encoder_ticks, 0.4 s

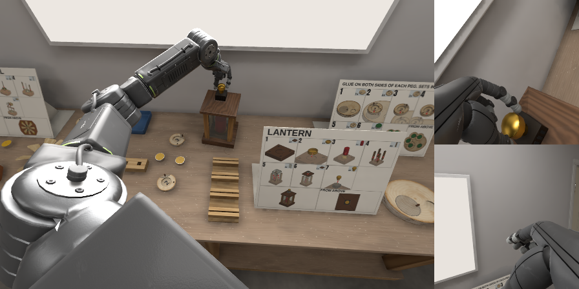R joints 113 59 -56 98 -91 71 -113, 509 -215 745, 37 69 -62, 92 -19 33, 81, tips 13 -10 103, 18 89 104, 3 89 105, -11 90 102, -24 88 86. L joints 51 55 -37 76 54 -67 14, 619 432 268, -2 3 -100, -100 -8 2, 10, tips -2 -22 105, 28 -53 106, 5 -38 58, -8 -35 52, -18 -33 47. Torso joints 941. Base. Head 39 51. Camera 114 48 706, 49 39 -78, 62 -78 0
3330,2719,1412,3159,1014,2854,763,81,13,-10,103,18,89,104,3,89,105,-11,90,102,-24,88,86,2629,2669,1623,2915,2667,1281,2203,10,-2,-22,105,28,-53,106,5,-38,58,-8,-35,52,-18,-33,47,941,0,0,2048,2488,2626

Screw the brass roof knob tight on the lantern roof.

3331,2719,1412,3160,1014,2854,763,81,13,-10,103,18,89,104,3,89,105,-11,90,102,-24,88,86,2628,2669,1623,2916,2667,1281,2204,21,16,-16,105,12,-59,106,5,-38,59,-8,-35,52,-17,-33,46,941,0,0,2048,2489,2626
